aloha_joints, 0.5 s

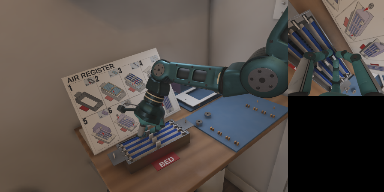R joints -29 13 75 32 -76 70, 453 250 60, 38 5 -92, 57 -80 20, 15, tips 0 -20 152, 7 4 151, -17 10 151. Torso joints 841. Base. Camera -96 422 525, 83 -27 -49, -37 -92 -12
[-0.510, 0.229, 1.304, 0.560, -1.333, 1.220, 0.10, 0.000, -0.020, 0.152, 0.007, 0.004, 0.151, -0.017, 0.010, 0.151, 0.841, 0.000, 0.000, 0.000]

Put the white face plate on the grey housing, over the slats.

[-0.513, 0.218, 1.346, 0.556, -1.358, 1.239, 0.18, 0.000, -0.022, 0.153, 0.019, 0.011, 0.153, -0.020, 0.011, 0.152, 0.841, 0.000, 0.000, 0.000]
